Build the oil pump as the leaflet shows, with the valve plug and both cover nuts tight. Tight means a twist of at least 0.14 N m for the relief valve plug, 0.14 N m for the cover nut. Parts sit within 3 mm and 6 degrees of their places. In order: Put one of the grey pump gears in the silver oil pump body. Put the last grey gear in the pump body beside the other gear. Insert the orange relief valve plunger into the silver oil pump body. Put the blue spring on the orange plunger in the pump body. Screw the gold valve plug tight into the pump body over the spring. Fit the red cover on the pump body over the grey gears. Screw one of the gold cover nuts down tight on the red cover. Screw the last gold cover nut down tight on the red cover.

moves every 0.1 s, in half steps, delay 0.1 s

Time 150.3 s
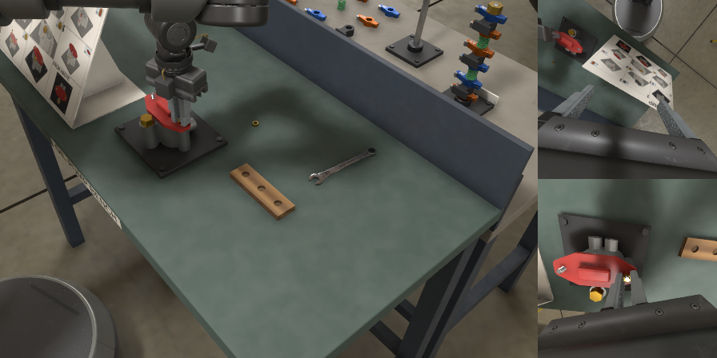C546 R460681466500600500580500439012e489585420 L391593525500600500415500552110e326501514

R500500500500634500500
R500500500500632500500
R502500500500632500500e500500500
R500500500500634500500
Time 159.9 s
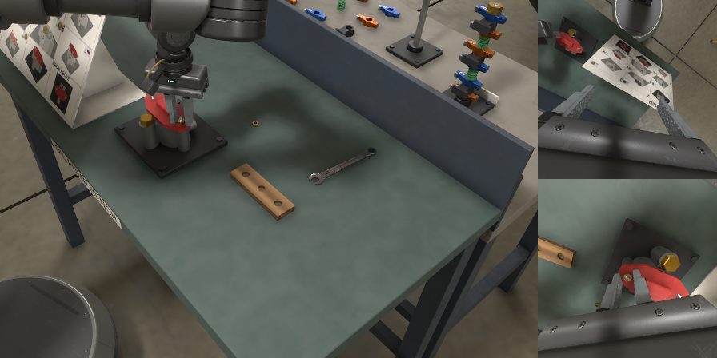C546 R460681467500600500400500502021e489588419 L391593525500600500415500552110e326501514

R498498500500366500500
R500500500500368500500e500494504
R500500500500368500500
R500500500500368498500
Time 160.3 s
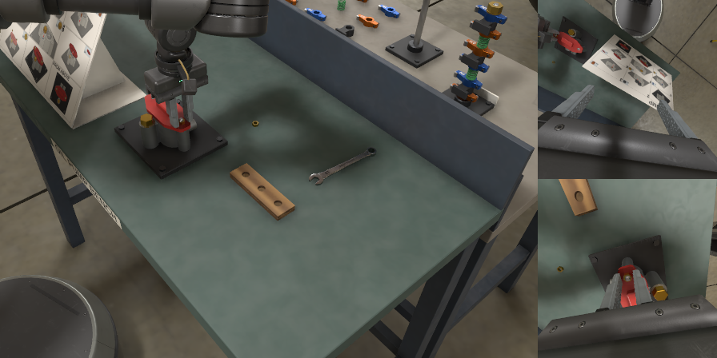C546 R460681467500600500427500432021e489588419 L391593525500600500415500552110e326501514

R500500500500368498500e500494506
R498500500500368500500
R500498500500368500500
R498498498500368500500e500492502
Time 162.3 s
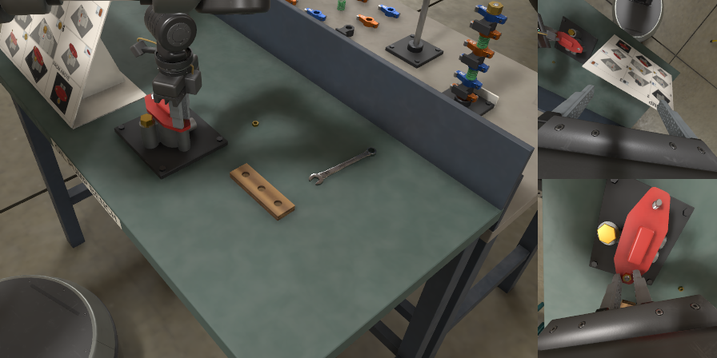C546 R460681467500600500531500595021e489582422 L391593525500600500415500552110e326501514

hold
hold
hold
R500500500500508500500
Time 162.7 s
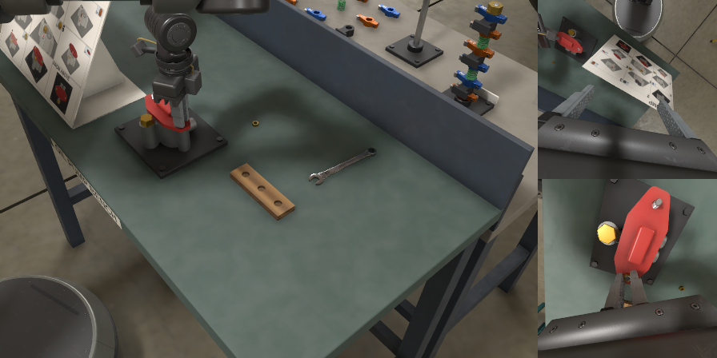C546 R460681466500600500532500595012e489582422 L391593525500600500415500552110e326501514

R500500500500548500500
R500500500500594500500
R500500500500624500500
R500500500500630500500
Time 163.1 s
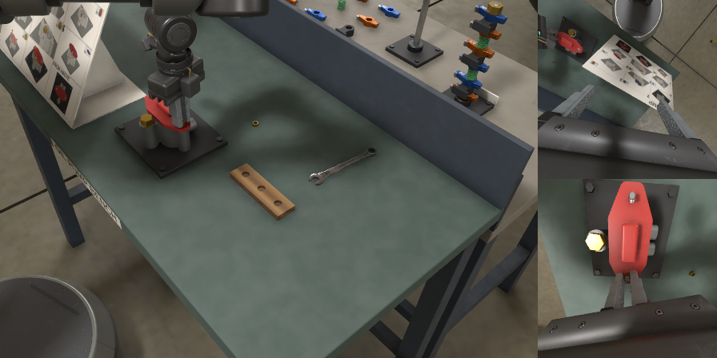C546 R460681466500600500573500568012e489583422 L391593525500600500415500552110e326501514

R500500500500632500500e500502498
R500500500500632500500
R500500500500632500500
R500500500500632500500
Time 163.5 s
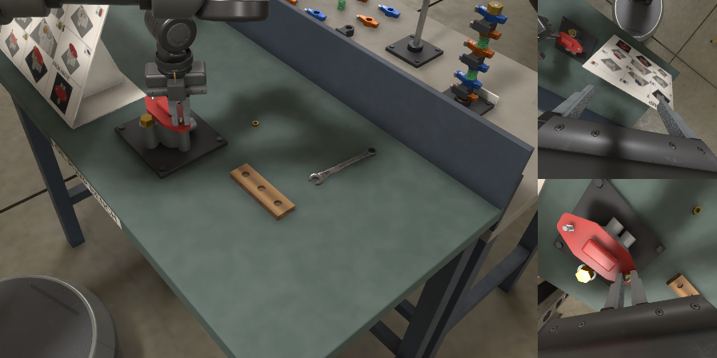C546 R460681466500600500599500488012e489584421 L391593525500600500415500552110e326501514

R500500500500632500500
R500500500500632500500e500504498
R502500500500632500500
R502500500500632500500
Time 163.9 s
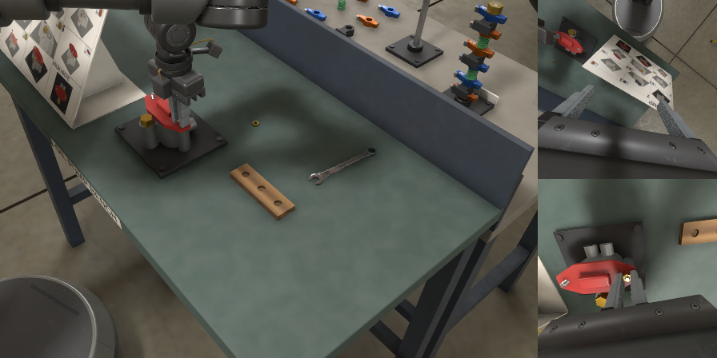C546 R460681466500600500555500416012e489586420 L391593525500600500415500552110e326501514

R502500500500632500500e500502498
R502500500500632500500
R502500500500632500500
R502500500500632500500
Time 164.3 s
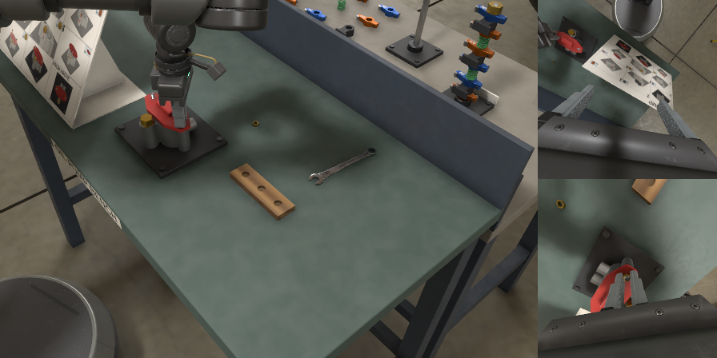C546 R460681467500600500471500404012e489587420 L391593525500600500415500552110e326501514

R502500500500632500500e500504498
R502500500500634500500
R502500500500632500500
R502500500500634500500
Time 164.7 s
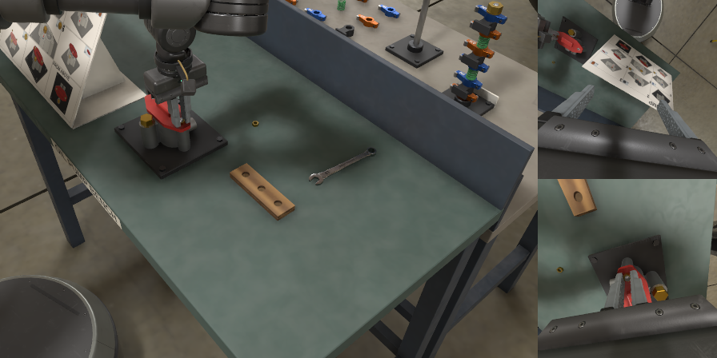C546 R460681467500600500413500450012e489588420 L391593525500600500415500552110e326501514

R500500500500634500500e500502498
R500500500500632500500
R500500500500632500500
R500500500500624500500
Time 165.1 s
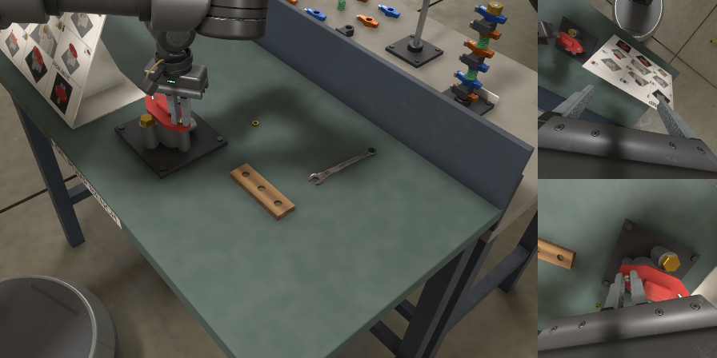C546 R460681467500600500406500535012e489589420 L391593525500600500415500552110e326501514

R500500500500584500500
R500500500500538500500
hold
R500500500500502500500
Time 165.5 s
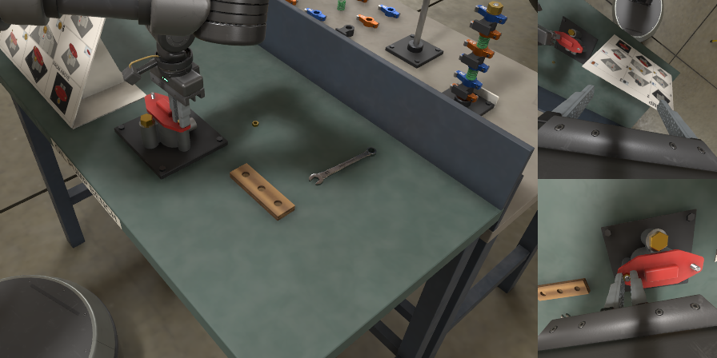C546 R460681467500600500433500574012e489590419 L391593525500600500415500552110e326501514

hold
hold
R500500500500500500510
R500500500500500500509
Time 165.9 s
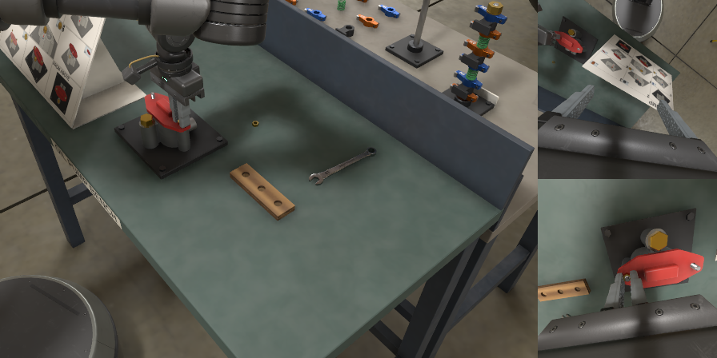C546 R460681467500600500433500575015e489590419 L391593525500600500415500552110e326501514

hold
hold
R500498500500474500500e502492500
R500498500500426500500
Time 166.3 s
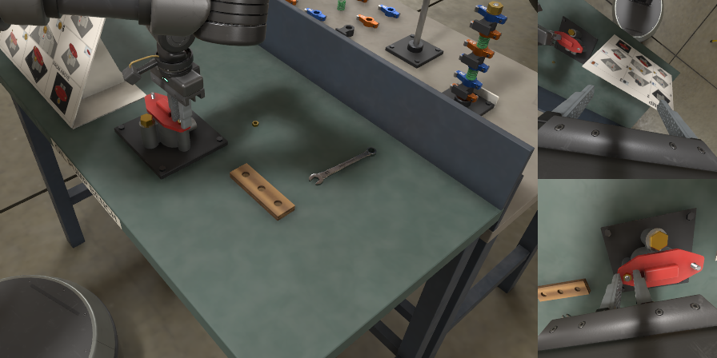C546 R460681467500600500431500572021e489590419 L391593525500600500415500552110e326501514

R500498500500386500500
R498500500500370500500e500492506
R498500500500368500500
R500500500500366500500
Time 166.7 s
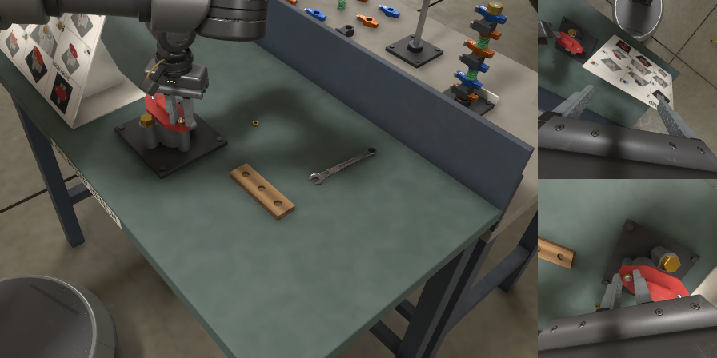C546 R460681467500600500401500512021e489589419 L391593525500600500415500552110e326501514

R500500500500368500500
R500500500500368500500e500494504
R498500500500368500500
R500500500500368500500
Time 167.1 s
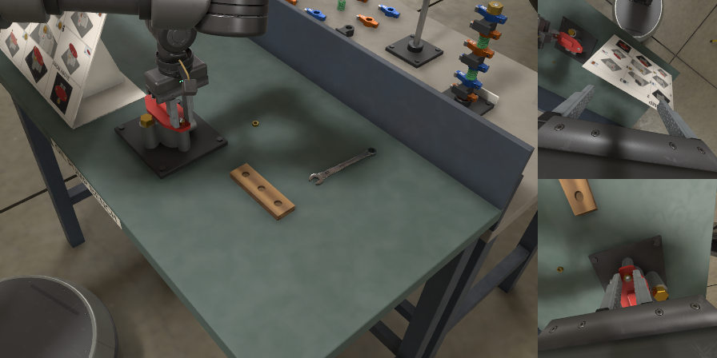C546 R460681467500600500434500425021e489587420 L391593525500600500415500552110e326501514

R500500500500366500500
R500498500500368498500e502488504
R500498500500368498500
R500498500500368500500
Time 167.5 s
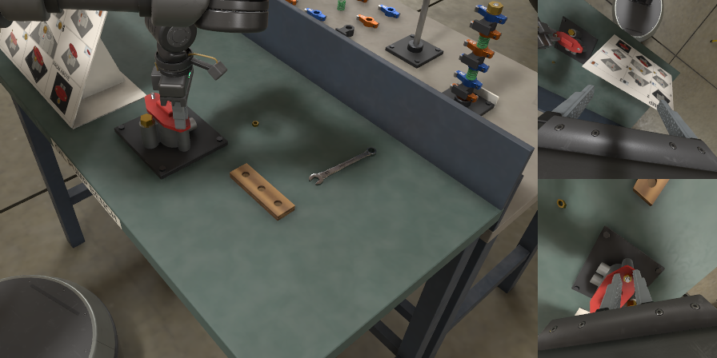C546 R460681467500600500505500400021e489587420 L391593525500600500415500552110e326501514

R498500500500368500500
R498500500500368500500e500494504
R498500500500366500500
R500500500500366500500
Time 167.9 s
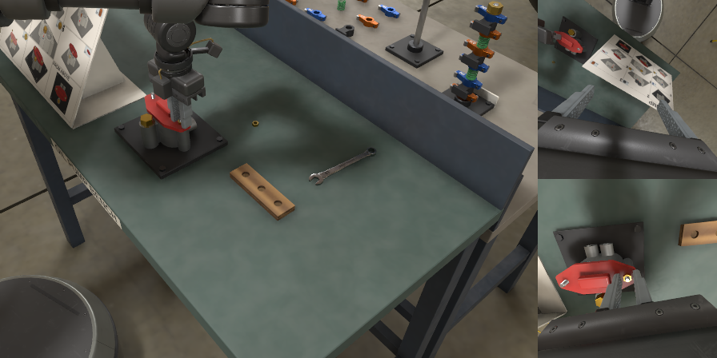C546 R460681467500600500586500449021e489585421 L391593525500600500415500552110e326501514

R500500500500368500500
R500500498500368500500e500492502
R500500500500368500500
R500500500500366500500
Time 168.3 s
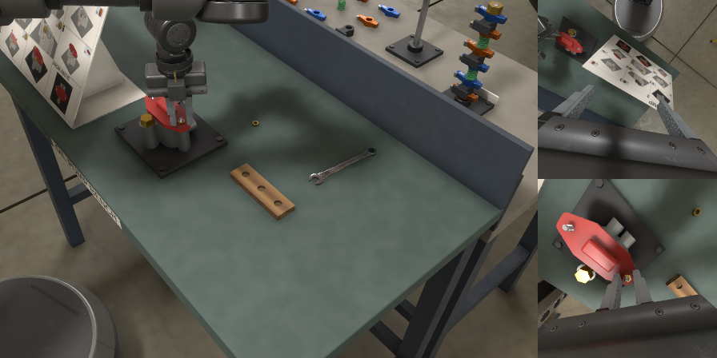C546 R460681466500600500594500533021e489584422 L391592525500600500415500552110e326501514

R500500500500368500500e500492504
R500500500500368500500
R498498500500394500500
R498498500500440500500
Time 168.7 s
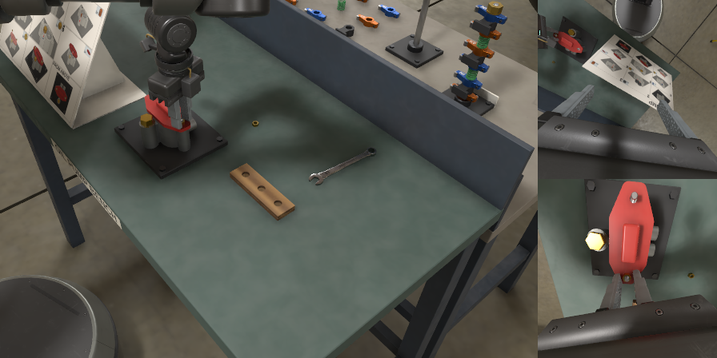C546 R460681467500600500539500592021e489583422 L391593525500600500415500552110e326501514

hold
R500500500
hold
R500500500500500500479
hold
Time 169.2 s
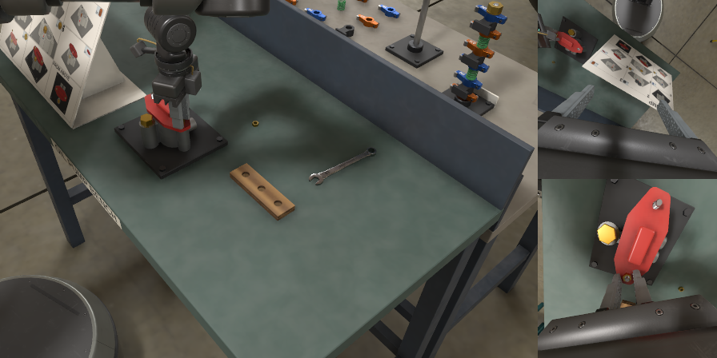C546 R460681467500600500531500595021e489583422 L391593525500600500415500552110e326501514

hold
R500500500
R500500500500508500500
R500500500500550500500
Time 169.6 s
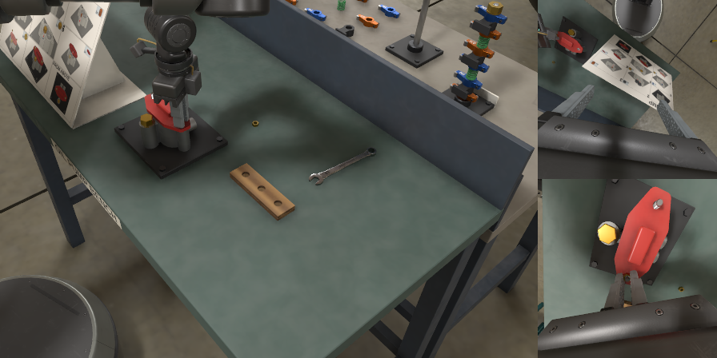C546 R460681466500600500532500595012e489583422 L391593525500600500415500552110e326501514

R502500500500594500500
R502500500500624500500e500504498
R502500500500632500500
R502500500500634500500
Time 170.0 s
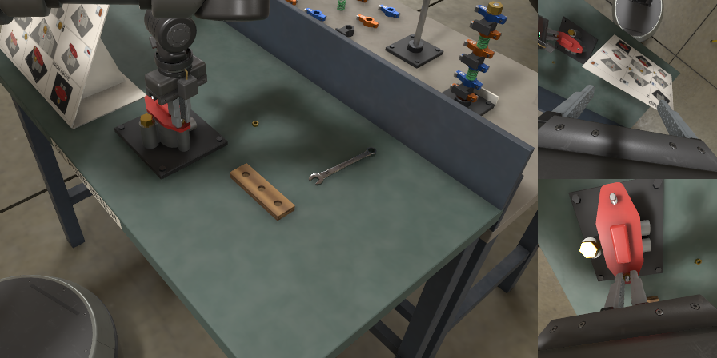C546 R460681466500600500580500560012e489584421 L391593525500600500415500552110e326501514

R502500500500634500500e500502498
R500500500500632500500
R500500500500632500500
R500500500500632500500
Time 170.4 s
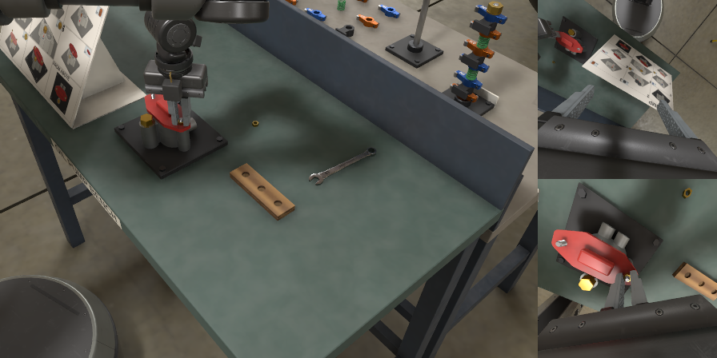C546 R460681466500600500597500477012e489584421 L391593525500600500415500552110e326501514

R500500500500634500500
R500500500500634500500e500502500
R500500500500634500500
R500500500500632500500
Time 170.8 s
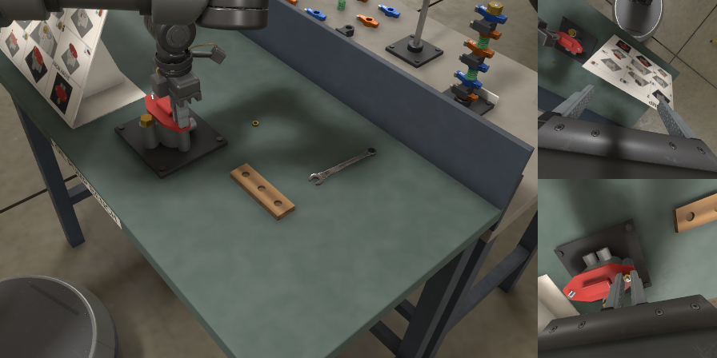C546 R460681466500600500545500411012e489586420 L391593525500600500415500552110e326501514

R500500500500634500500
R500500500500632500500e500504498
R500500500500632500500
R500500500500634500500
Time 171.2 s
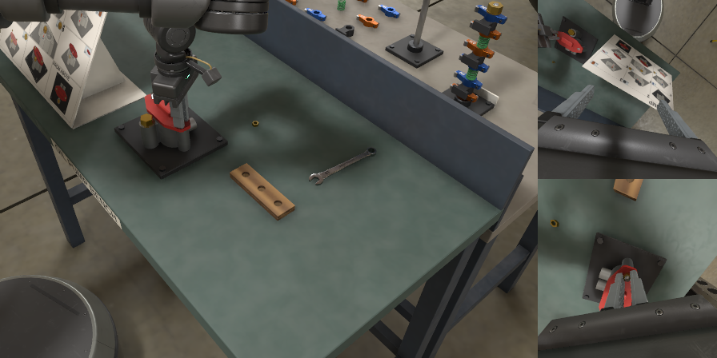C546 R460681467500600500451500413012e489587420 L391592525500600500415500552110e326501514

R500500500500632500500
R500500500500614500500e500504500
R500500500500596500500
R500500500500586500500
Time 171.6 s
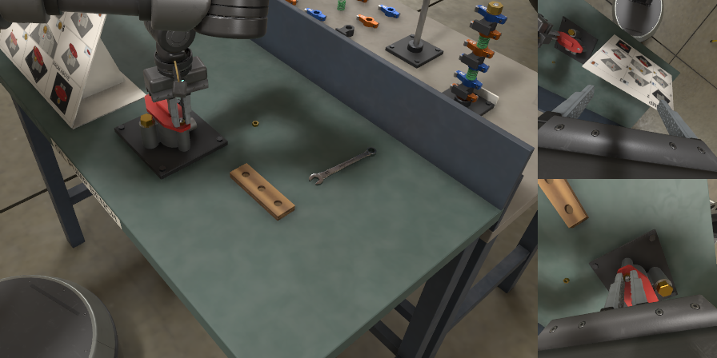C546 R460681466500600500407500464013e489588420 L391593525500600500415500552110e326501514

R500500500500578500500
R500500500500554500500
hold
hold
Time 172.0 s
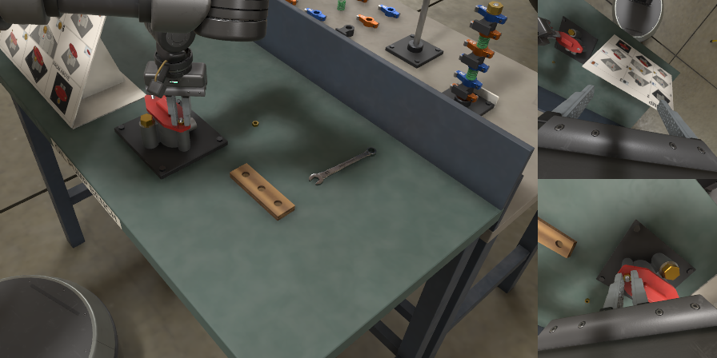C546 R460681467500600500400500506014e489589420 L391593525500600500415500552110e326501514

hold
R500500500500502500510
R500500500500502500507
hold
hold
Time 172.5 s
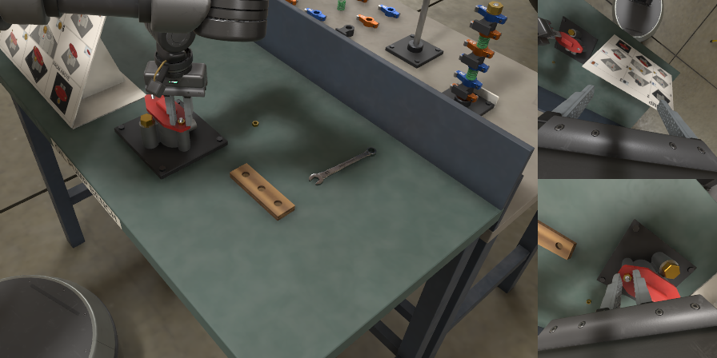C546 R460682467500600500400500507021e489589420 L391593525500600500415500552110e326501514

hold
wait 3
R500482500500496500500e502484500
R502464502500492500500e504466500
R512458507502484500500e504452500
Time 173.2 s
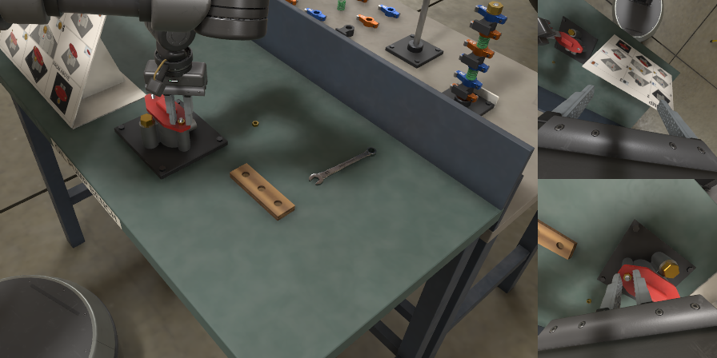C546 R460679467500600500400500505021e489586420 L391593525500600500415500552110e326501514

R525470516500476500509
R552496530500464500500
R577520546500454500500
R594536555500448500500
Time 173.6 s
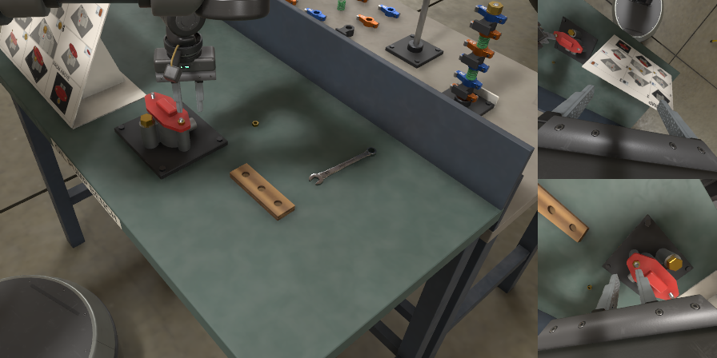C546 R466676470500600500401500488030e489582420 L391592525500600500415500552110e326501514

R600542560500444500500
R600542560500442500500
R598540560500442498500e485508561
R586538553500450498500
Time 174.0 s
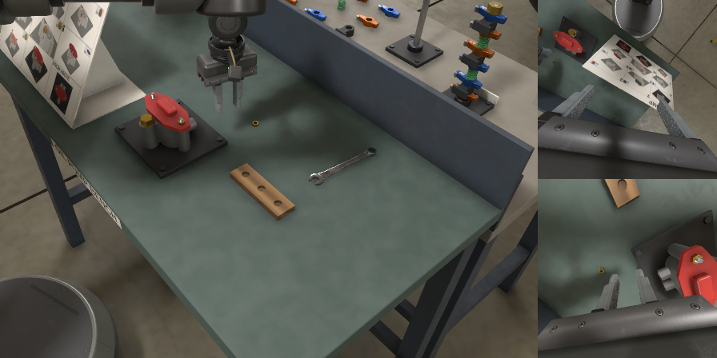C546 R485684481499600500412499453030e488585427 L391593525500600500415500552110e326501514

R571536543500458498500
R544534525500472498500
R521528512502482498500
R506520502
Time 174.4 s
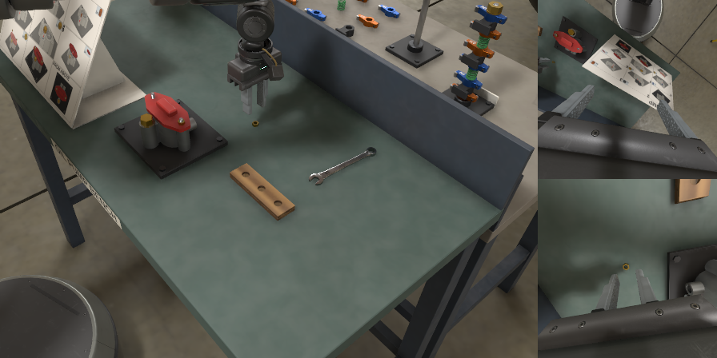C546 R497690489500600499426499432030e485587438 L391593525500600500415500552110e326501514

R502510500
hold
hold
hold
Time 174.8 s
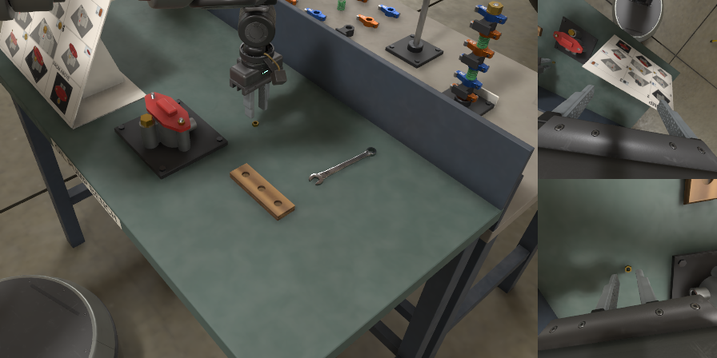C546 R498692489500600500428500431030e484589439 L391593525500600500415500552110e326501514

hold
hold
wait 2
R498514500500510500500
R498526498500520500500
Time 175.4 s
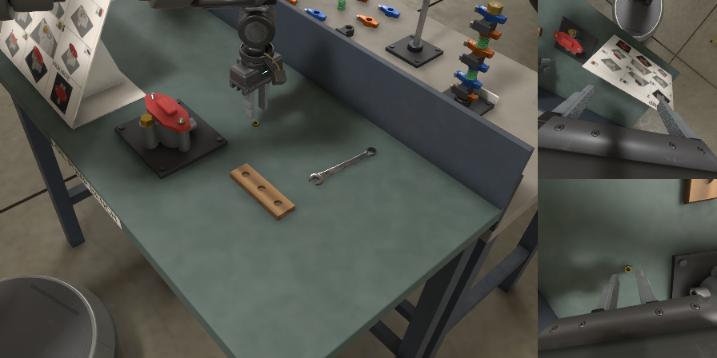C546 R498692489500600500428500431030e484589439 L391593525500600500415500552110e326501514

R496534498498522500500
R498530498500518500500
R498528500500512500500
R500524498
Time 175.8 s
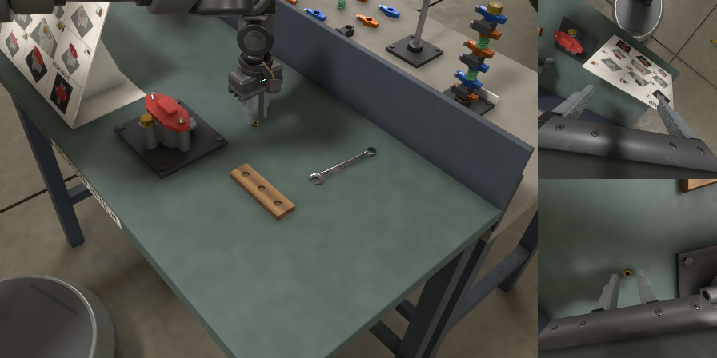C546 R497698489500600500419500441030e483594440 L391593525500600500415500552110e326501514

R498516502
hold
hold
hold
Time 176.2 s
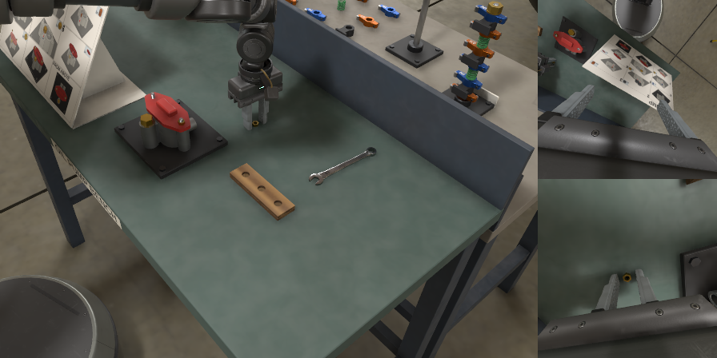C546 R497701489500600500418500442030e483596441 L391593525500600500415500552110e326501514

R500500498500500500470
hold
hold
hold
R500498500
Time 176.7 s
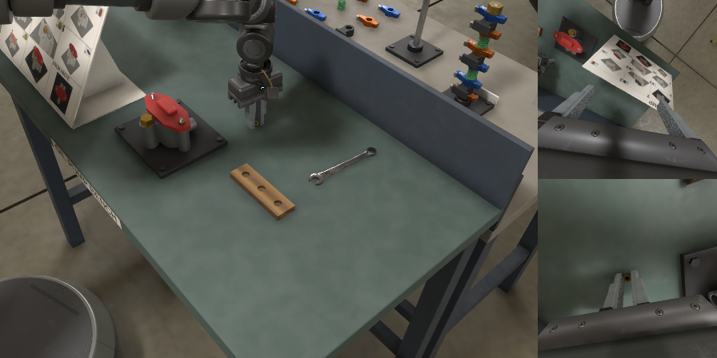C546 R497701489500600500418500442012e483596441 L391593525500600500415500552110e326501514

hold
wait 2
R500486500500492500500
R496474500500480500500
R482466501500460500500
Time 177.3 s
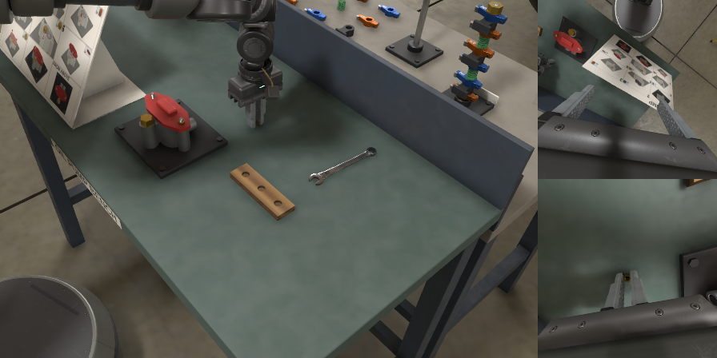C546 R497700489500600500420500440012e483595441 L391593525500600500415500552110e326501514

R466466499500440500500
R450468498500422500500e508460497
R440468499500408500500
R434468499500402500500
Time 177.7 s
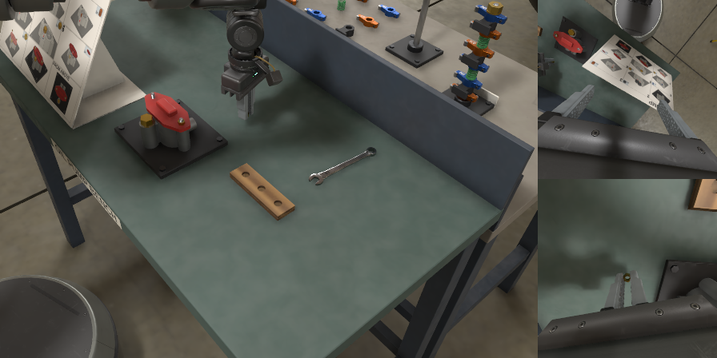C546 R489693488500600500458500409012e485587439 L391593525500600500415500552110e326501514

R432468499500402500500
R434468499500402500500
R432470499498400500500
R434470499498400500500
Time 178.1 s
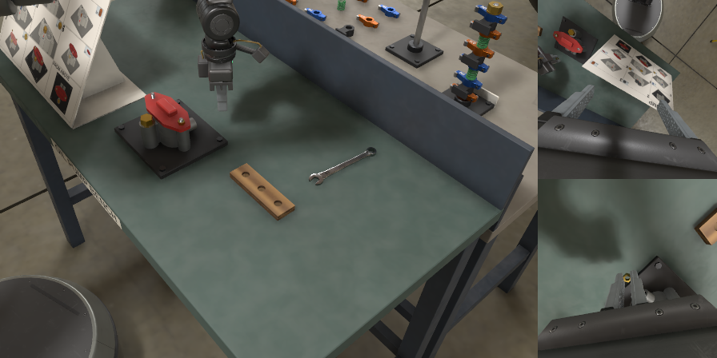C546 R476687488500600500523500403012e485581440 L391593525500600500415500552110e326501514

R434470499498402500500e495480512
R434468499500402502500
R432470499500402502500
R434468499500400502500
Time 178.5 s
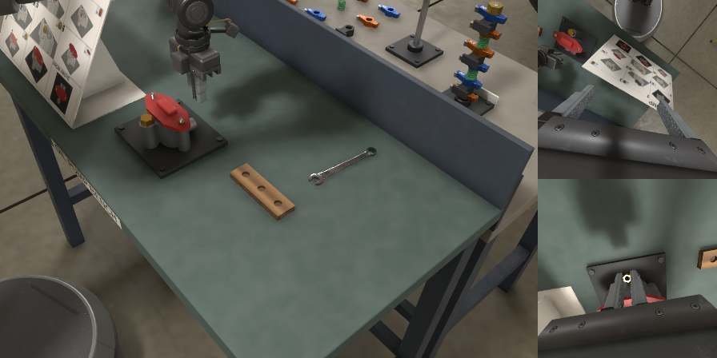C546 R464681488500600500577500436012e484577442 L391593525500600500415500552110e326502514

R432470499500400500500
R434468499500400500500e485466533
R434470499500402500500
R442472500500412500500
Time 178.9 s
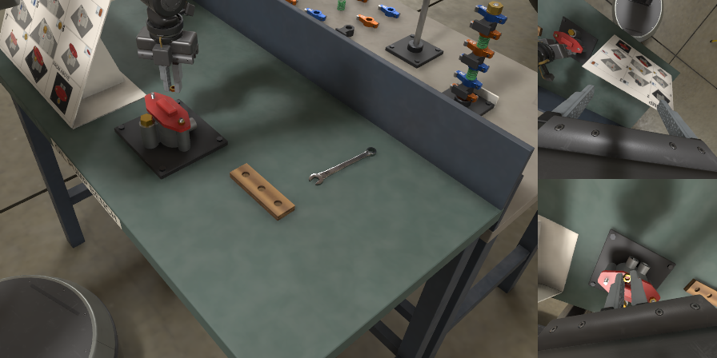C546 R451675488500600500600500498012e482570448 L391592525500600500415500552110e326500514

R450480498498426500500
R464484499500448500500
R478490498500466500500
R490494499500484502500
